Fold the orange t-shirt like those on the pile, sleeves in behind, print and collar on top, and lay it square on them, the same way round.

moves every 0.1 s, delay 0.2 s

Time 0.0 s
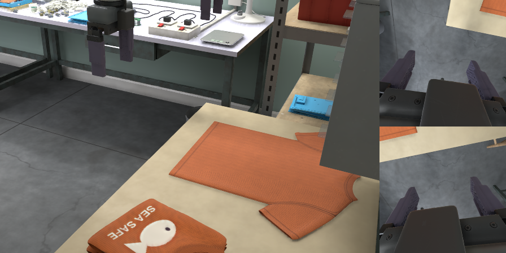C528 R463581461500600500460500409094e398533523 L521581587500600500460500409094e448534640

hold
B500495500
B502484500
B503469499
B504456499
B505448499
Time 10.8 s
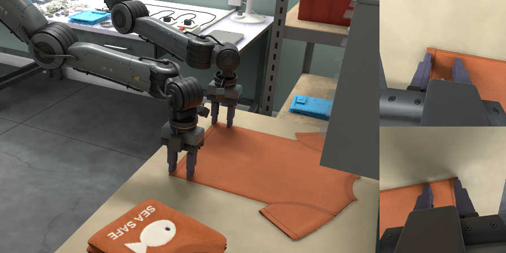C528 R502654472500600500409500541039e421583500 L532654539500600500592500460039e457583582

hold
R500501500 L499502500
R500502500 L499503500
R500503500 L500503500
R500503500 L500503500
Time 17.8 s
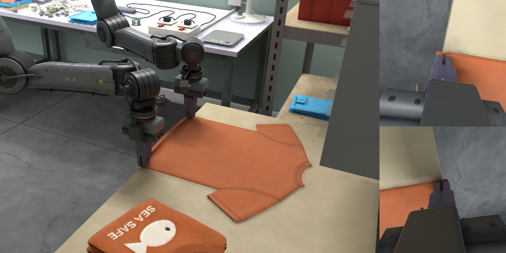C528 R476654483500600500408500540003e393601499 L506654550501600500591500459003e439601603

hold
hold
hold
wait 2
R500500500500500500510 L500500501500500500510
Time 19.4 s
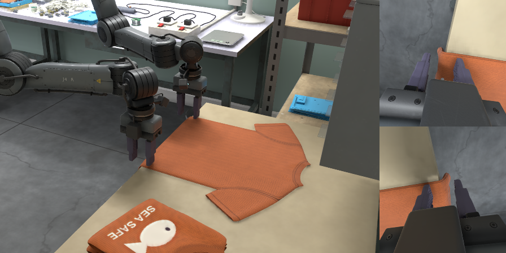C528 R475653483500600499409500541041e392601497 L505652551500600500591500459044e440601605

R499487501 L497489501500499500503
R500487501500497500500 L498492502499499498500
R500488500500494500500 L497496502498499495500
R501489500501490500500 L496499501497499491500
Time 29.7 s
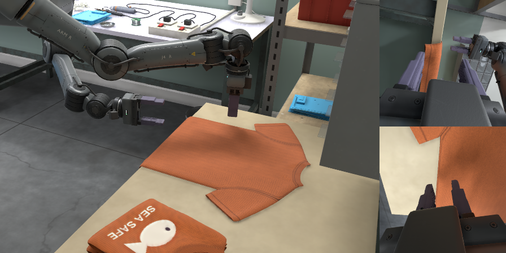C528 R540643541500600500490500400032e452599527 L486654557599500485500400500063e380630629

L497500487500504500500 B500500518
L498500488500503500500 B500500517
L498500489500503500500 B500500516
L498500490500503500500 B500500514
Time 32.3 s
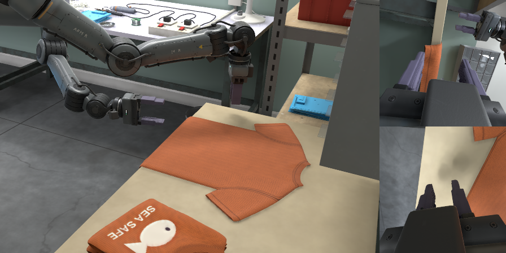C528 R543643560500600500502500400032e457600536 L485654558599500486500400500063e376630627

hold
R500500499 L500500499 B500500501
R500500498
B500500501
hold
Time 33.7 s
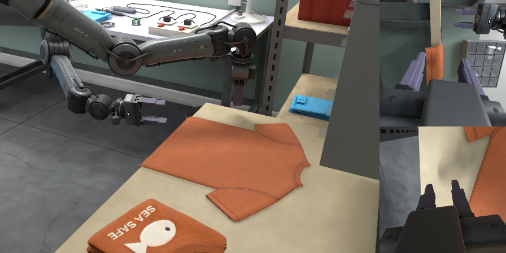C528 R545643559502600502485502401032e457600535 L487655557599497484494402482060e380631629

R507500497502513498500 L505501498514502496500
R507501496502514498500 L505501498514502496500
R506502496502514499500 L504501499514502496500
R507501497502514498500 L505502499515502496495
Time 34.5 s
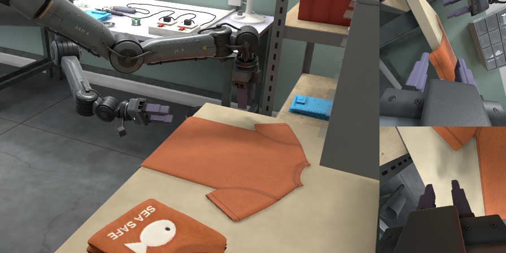C528 R551644556509599506446510416032e459597536 L491656556597495476481420443048e388632633

R508501496502515498500 L505502498516502496500
R508501496502515498500 L505501498516502495497
R508500495502515498500 L505502498515502496500
R507501496502515499500 L505502499515502496497
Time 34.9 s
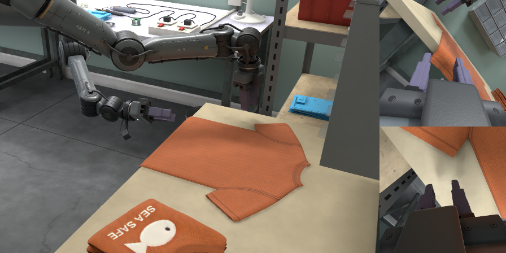C528 R554645554513599507429514431032e460596537 L494656555595494471474438426042e394632637

R507501496502515499500 L505502499515503496500
R507501496502514498500 L505502498514503496500
R507501497502513498500 L505501498514502496500
R506501497502513498500 L504502498513502496496
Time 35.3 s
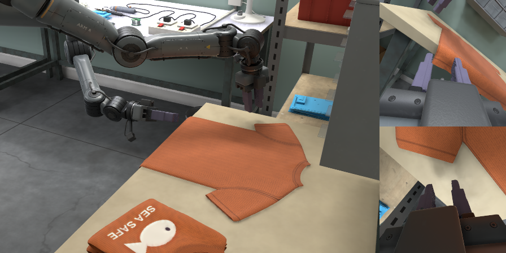C528 R558645552517598507414518453032e462593538 L496657554594496465466461414036e400632640

R506500496501512498500 L504501499512502497500
R506500496501511499500 L504501499512501497500
R505501497502511499500 L504501499512501497500e511498504
R505501497502510499500 L503502498510502497496
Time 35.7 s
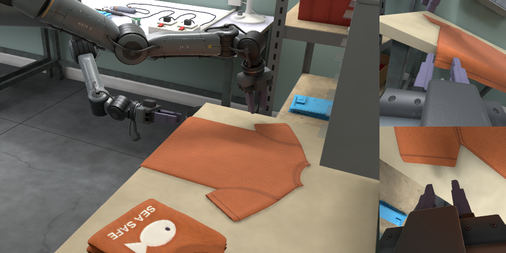C528 R561645551521598506408522468032e462591539 L498658554593497462463478410032e403632642

R505500497501509499500 L503502500509502497500
R504500498501508499500 L502501500508501498500
L502500499505500499500
R500500500500501500500
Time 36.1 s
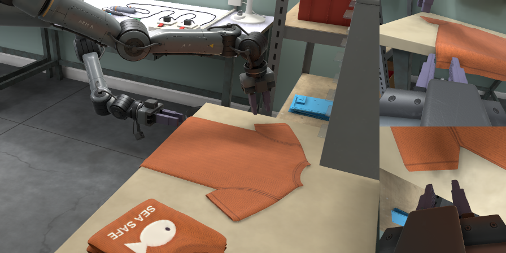C528 R563646549523597505404523484032e464589539 L499659553592499460460495409028e407631644

hold
hold
R500500500
R500500498 L499500499500501500500 B500500501
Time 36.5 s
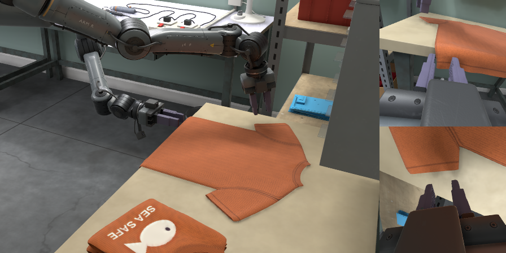C528 R563646549523597504404524488032e464588539 L500659553592500460460500408028e407631644

R499500494500501500500 L499500497 B500500504
R499500491500502500500 L499500495500501500500 B500500507
R498500489500502500500 L498500492500502500500 B500500509
R497500485500502500500 L498500490500503500500 B500500511
R497500482500503500500 L497500489500503500500 B500500513
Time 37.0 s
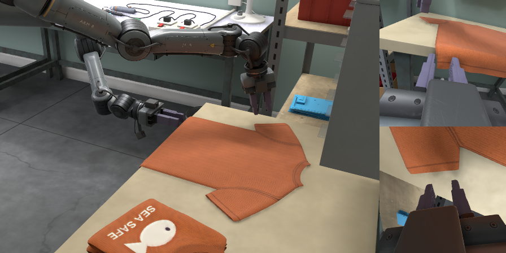C528 R564646549524597504404524488032e464589540 L500659553592500460460500408028e407631644

R497500481500503500500 L497500488500503500500 B500500515
R496501479500503500500 L497501486500503500500 B500500517
R496501476500504500500 L496501484500504500500 B500500519
R495500474500504500500 L496500483500504500500 B500500520
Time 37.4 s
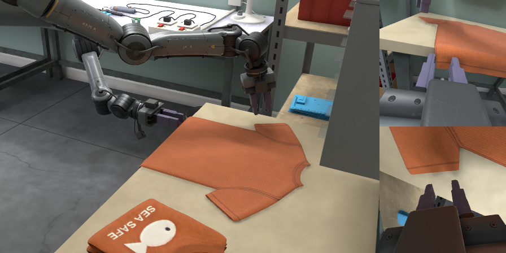C528 R563646549524597504404524488032e465593540 L500659553591500459459500409028e405630643

R495500473500504500500 L496500483500504500500 B500500521
R495500472500505500500 L496500482500505500500 B500500522
R495500471499505500500 L496499482500505500500 B500500523
R495500472500504500500 L496500482500504500500e506498494 B500500523
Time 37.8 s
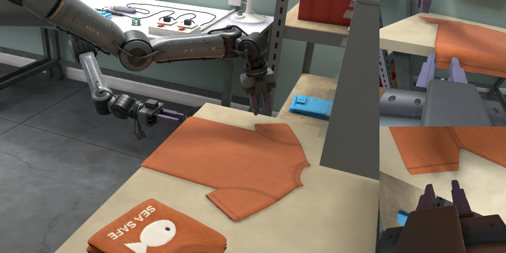C528 R563646549524597505404524488032e465597540 L500659553591500459459500409028e402630642

R495500472500504500500 L495500481500504500500 B500500523
R495500472500505500500 L496500481500505500500 B500500522
R495500472500505500500 L496500482500505500500 B500500521
R495500474500504500500 L496500484500504500500 B500500521
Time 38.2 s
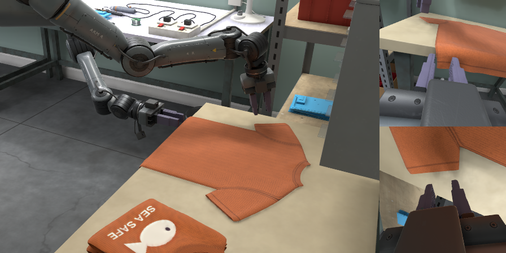C528 R564646549524597504404524488032e467602539 L500659553592500460460500408028e400630640

R495500476500504500500 L496500484500504500500 B500500520
R496500477500503500500 L496500485500504500500 B500500518
R497500480500503500500 L497500487500503500500 B500500516
R497501482500503500500 L498500489500503500500 B500500514
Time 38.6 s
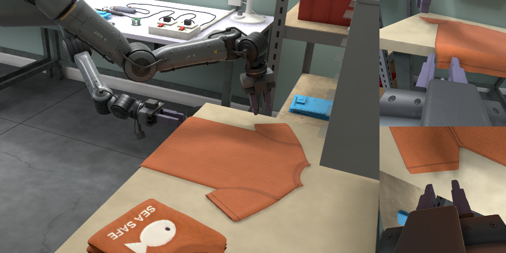C528 R563646549524597504404525489032e468605538 L500659553591500459459500409028e397629639

R497500485500502500500 L498500490 B500500512
R498500488500502501500 L498500492500502500500 B500500510
R499500490 L498500493 B500500508
R500500494500501500500 L500500496 B500500505
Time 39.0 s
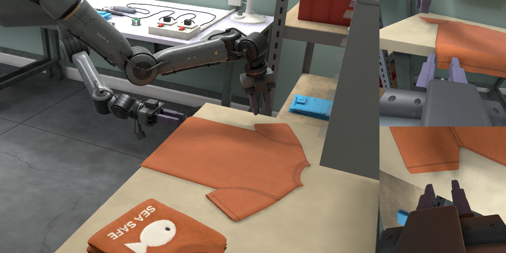C528 R563646549524597505404525488032e468608537 L500659553591500460460500409028e395629637

R499500497 B500500503
hold
R500500500
hold
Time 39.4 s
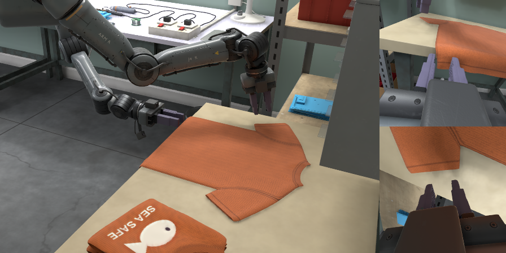C528 R564646549524597505404524488032e469608537 L500659553592500460460500408028e395629636

hold
hold
R503500499500500501500 L500500499
R506501497500500503500 L501500498
R509501496499500504500 L502499497
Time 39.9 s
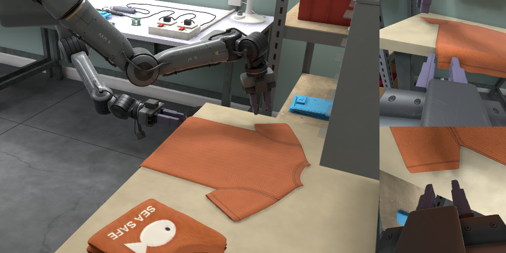C528 R564646549524597504404524488032e469608537 L500659553592500460460500408028e395629637

R511501495499500505500 L502499497
R511502495499500506500 L502499497
R511503495499500506497 L503500497
R511504495498500506500 L503500497
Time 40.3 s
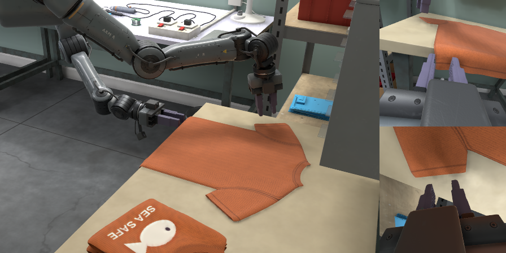C528 R568646547517599504402517488032e474602538 L500659552592500460460500408028e395629635

R511505494498500506500 L503500497
R511506494499500506500 L503500498
R509507495499500506500 L504500498
R507507496499500505500 L504500498
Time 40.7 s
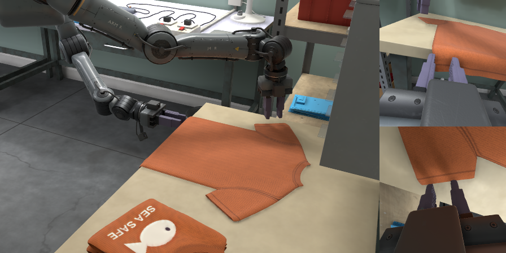C528 R573649545507600501401507487029e482591540 L502659551592500460460500408028e396628634

R506507497499500503500 L503500499
R505508498 L502500499
R503509499
R501506500501500500500
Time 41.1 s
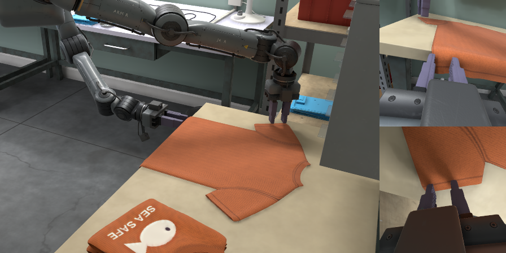C528 R576652543500600499401500487029e490576538 L503659550592500460460500408028e397628632

R501502500 L500500500
hold
hold
hold
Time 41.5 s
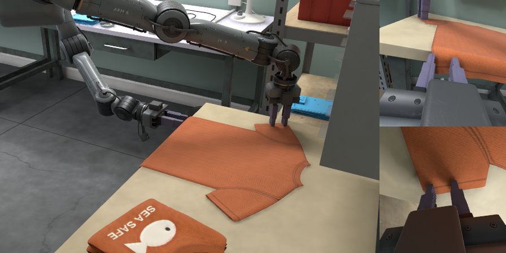C528 R576654543500600500401500487029e491574537 L503659550592500460460500408028e397628632

R500501500 L501500499
R500503500 L502500497
R500503499 L503500497
R500503500 L503500498
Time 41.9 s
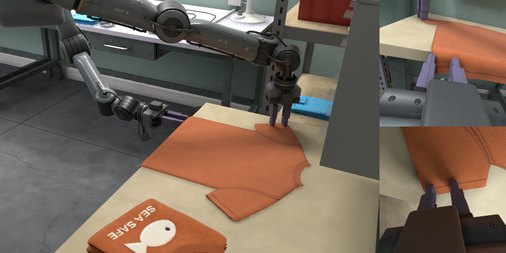C528 R576654543500600500401500487029e491574537 L504659550592500460460500408028e397628632

R500504500 L503500499
R500504500 L503500499
L504499499
L505499498
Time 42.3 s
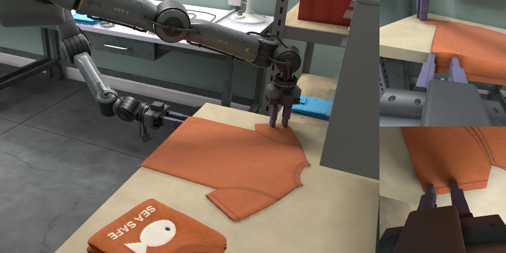C528 R577655543500600500401500487029e491574536 L505659549592500460460500408028e398627630

hold
R499503500500500500493 L504499498500500500495
hold
R499502500500500501490 L504499497500500500490
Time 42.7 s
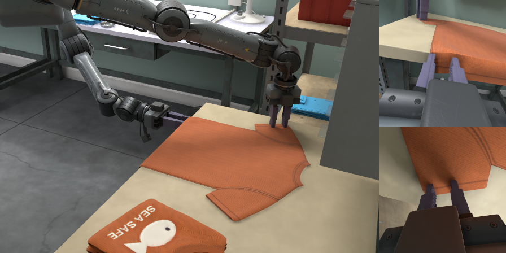C528 R577655543500600500401500487029e491573536 L505659549592500460460500408028e399627630

L503499496500500500490
R500503500499500500490 L504499496500500500490
R500503500499500500496 L504498496
R500503500500500500491 L503498495
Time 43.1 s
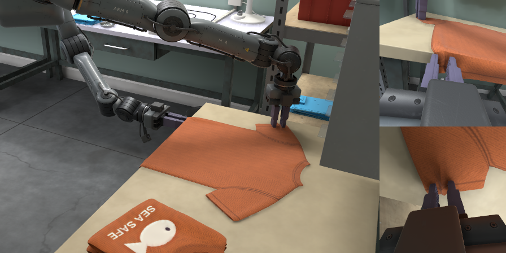C528 R576655543500600500401500488019e491573536 L505659548591500459459500409018e399627630

L503498494500499500492
R499503499500500500497 L503498494
L504499496500500500497
R500503500500500500497 L503498496
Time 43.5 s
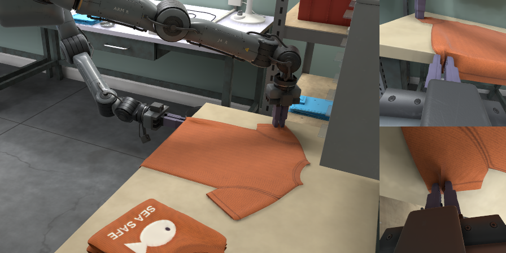C528 R576655543500600500401500488006e491573536 L504659547592500460460500408010e398627629

L503498496500500500497
L503499495
hold
hold
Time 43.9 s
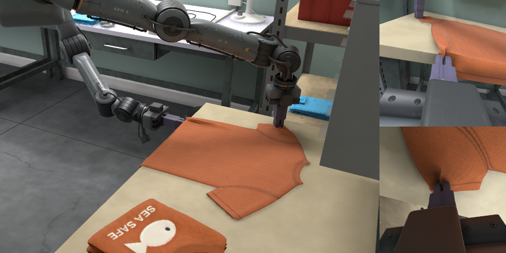C528 R576655543500600500401500488004e491573536 L504659546591500460460500409003e398627628

hold
hold
L503498497
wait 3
R500499499e497507501 L503497497500500499500
R500496499501500500500e495514501 L502496498
R500493499502500499500e494517502 L502495498
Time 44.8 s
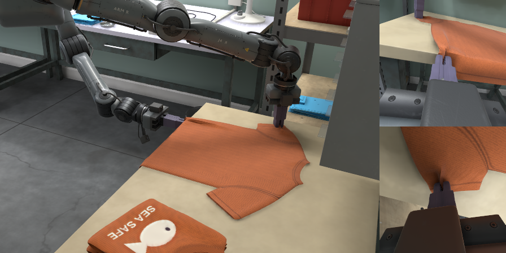C528 R576655543500600500401500488004e491573536 L504659546592500460460500408003e398627628

R500490499502500499500e493517502 L501495499
R500488498502501499500e493515501 L500494499
R500487497503501498500e494514500 L500494499
R499487497504501498500e493514499 L499495499
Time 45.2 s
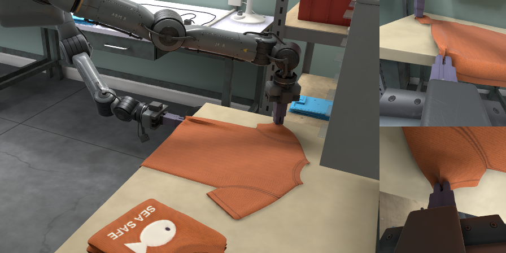C528 R576651543501600503401502488004e488580537 L503657546591500460460500409003e398627629

R498486496504502498500 L498495500500501500500
R497485494504503498500 L497495499
R497484493504503498500 L497495499
R496484491504504498500 L497495498499501500500
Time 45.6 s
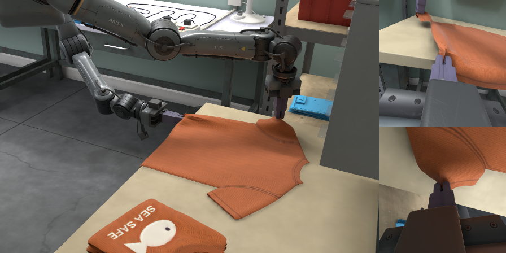C528 R575645541505600509401506491004e485587536 L503655546591500459459500409003e398628631

R496484489505505498500 L497495497
R495484488506506498500 L498494496500501499500
R494483486506507497500 L498495496
R493484483507508497500 L497495495500502500500
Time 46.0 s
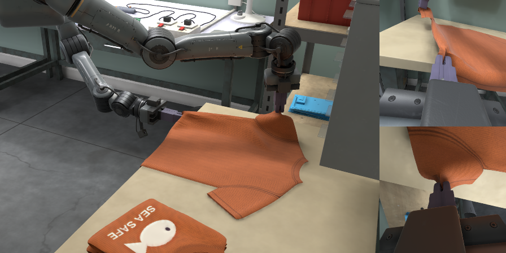C528 R574638537509598516400509498004e483592534 L502652545591500458458500409003e397628632

R493486481507509497500 L496495495
R493487479507510497500 L497495494500502500500
R492487477508510496500 L497496493500502500500
R490490476509511496500 L497496493500502500500
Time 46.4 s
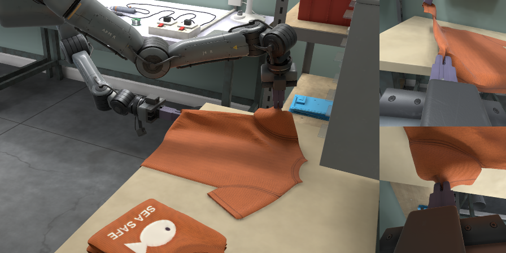C528 R571631529517596524402514512003e479598530 L500650543590499456456500410003e397628633

R490492475509511497500 L496497493500502500500
R490494474509512497500 L496498493500502500500
R490496473509512496500 L497498493500502500500
R490498473509512496500 L496499493500503500500
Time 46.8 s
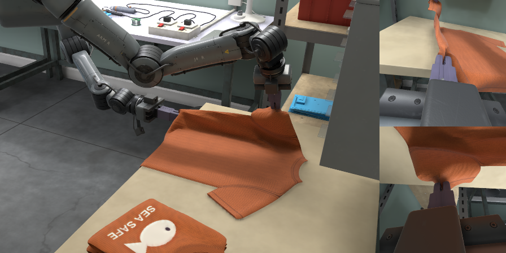C528 R566626518527590533406517531003e475603526 L499649540588500453453500412003e397628633

R490501473509512496500 L496500493
R490503473508512496500 L496501493500502500500
R490505473508512497500 L496502492500502500500
R490507475508511497500 L496503493500502500500
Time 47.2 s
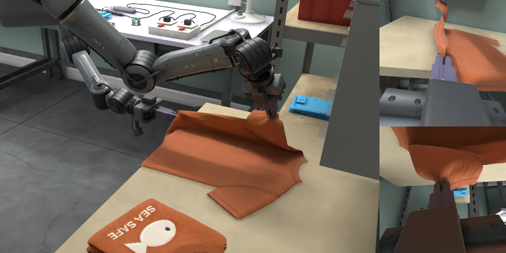C528 R561626505541582540416517552003e471608525 L497648536586500450450500414003e398628632

R491509476508511497500 L497503494500502500500
R492511478508510497500 L497504495500502500500
R493511480507509497500 L497504495500502500500
R493513482506508497500 L497504495500502500500
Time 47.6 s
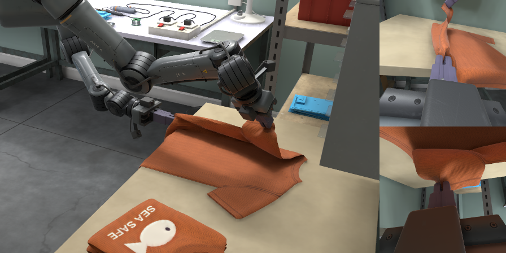C528 R557629495551575542426513566003e470609526 L496650533585500448448500415003e398628631

R494514483506507497500 L498504495
R495514485506506498500 L498505496500501500500
R496514488506506498500 L498505497
R496514490505505498500 L499505498500501500500
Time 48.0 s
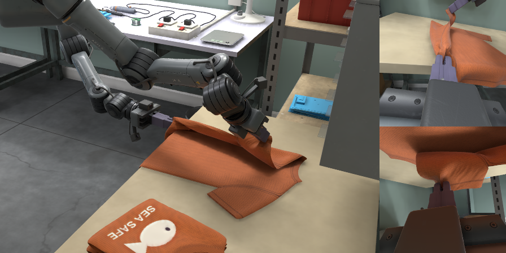C528 R554635487559568543434509575003e472607529 L495651531584499446446500416003e398627630

R496515492504504499500 L499505498
R498514493504503499500 L499505499500501500500
R499512494504502499500 L499504498
R499511495503502499500 L499504499
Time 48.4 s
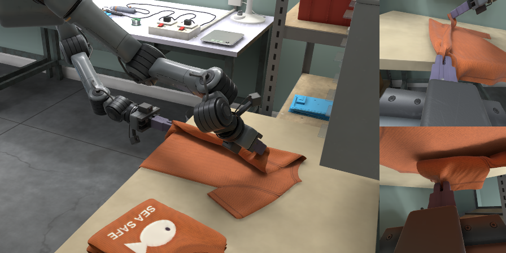C528 R553642483564563544440505580003e475604530 L494654530583499445445500417003e398627628

R498511497503502499500 L499504499
R499510498503501499500 L499503500
R500509498502501499500 L500502500
R500507498502501499500 L500502500
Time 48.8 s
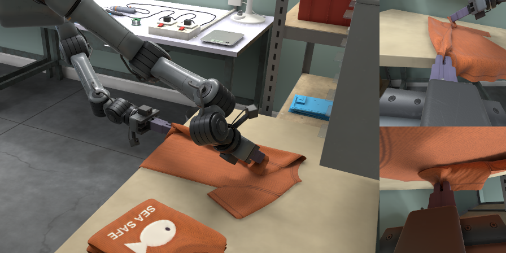C528 R552647481566560546442502582003e477601529 L494656530583499444444500417003e398627627

R500506500 L500502500
hold
hold
hold
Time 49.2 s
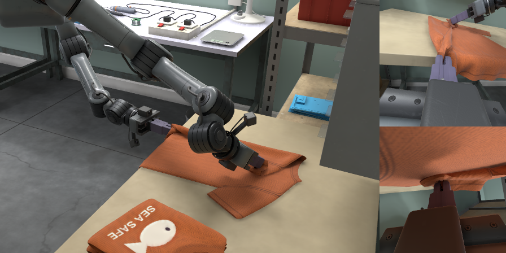C528 R552650481567558547443500582003e478600528 L494656530583499444444500417003e398627627

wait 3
R501495502501499499500 L500499500501500500500
R502489504502497499500 L500498501503500499500
R502485506502496499500 L501497502504499498500
R503482508502496498500 L501496502504499497500
